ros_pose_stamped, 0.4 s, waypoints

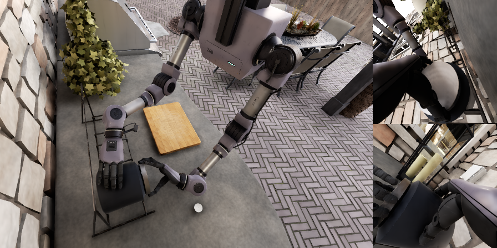R 649 50 1109, 30 30 -91, 46 79 41, 96, tips 15 -15 122, 26 105 124, 5 106 125, -16 107 122, -40 102 103. L 571 110 1048, 96 -29 -2, 27 90 -34, 96, tips 15 16 120, 28 -121 115, 5 -121 118, -17 -114 118, -40 -105 101. Base. Camera 733 372 1766, -53 -39 -75, -71 69 15
right_pose: {position: {x: 0.6491, y: 0.0501, z: 1.1095}, orientation: {x: 0.266, y: 0.939, z: 0.189, w: 0.105}}
right_gripper: {position: 0.0960}
right_thumb: {thumb_x: 0.0146, thumb_y: -0.0150, thumb_z: 0.1220}
right_index: {index_x: 0.0259, index_y: 0.1053, index_z: 0.1244}
right_middle: {middle_x: 0.0050, middle_y: 0.1063, middle_z: 0.1250}
right_ring: {ring_x: -0.0161, ring_y: 0.1066, ring_z: 0.1218}
right_little: {little_x: -0.0397, little_y: 0.1020, little_z: 0.1032}
left_pose: {position: {x: 0.5712, y: 0.1096, z: 1.0481}, orientation: {x: -0.018, y: 0.713, z: -0.223, w: 0.664}}
left_gripper: {position: 0.0960}
left_thumb: {thumb_x: 0.0148, thumb_y: 0.0160, thumb_z: 0.1198}
left_index: {index_x: 0.0276, index_y: -0.1208, index_z: 0.1151}
left_middle: {middle_x: 0.0050, middle_y: -0.1207, middle_z: 0.1178}
left_ring: {ring_x: -0.0169, ring_y: -0.1144, ring_z: 0.1179}
left_little: {little_x: -0.0404, little_y: -0.1049, little_z: 0.1014}
base: {forward: 0.0000, left: 0.0000, turn_left: 0.000}

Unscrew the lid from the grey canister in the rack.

right_pose: {position: {x: 0.6491, y: 0.0487, z: 1.0991}, orientation: {x: 0.270, y: 0.939, z: 0.184, w: 0.102}}
right_gripper: {position: 0.0907}
right_thumb: {thumb_x: 0.0156, thumb_y: 0.0209, thumb_z: 0.1269}
right_index: {index_x: 0.0239, index_y: 0.0844, index_z: 0.1289}
right_middle: {middle_x: 0.0050, middle_y: 0.0872, middle_z: 0.1262}
right_ring: {ring_x: -0.0162, ring_y: 0.1059, ring_z: 0.1210}
left_pose: {position: {x: 0.5722, y: 0.1116, z: 1.0480}, orientation: {x: -0.011, y: 0.714, z: -0.218, w: 0.665}}
left_thumb: {thumb_x: 0.0149, thumb_y: 0.0171, thumb_z: 0.1199}
left_index: {index_x: 0.0277, index_y: -0.1212, index_z: 0.1141}
left_middle: {middle_x: 0.0050, middle_y: -0.1218, middle_z: 0.1178}
left_ring: {ring_x: -0.0170, ring_y: -0.1156, ring_z: 0.1179}
left_little: {little_x: -0.0403, little_y: -0.1057, little_z: 0.1008}
base: {forward: -0.0001, left: 0.0000, turn_left: 0.000}
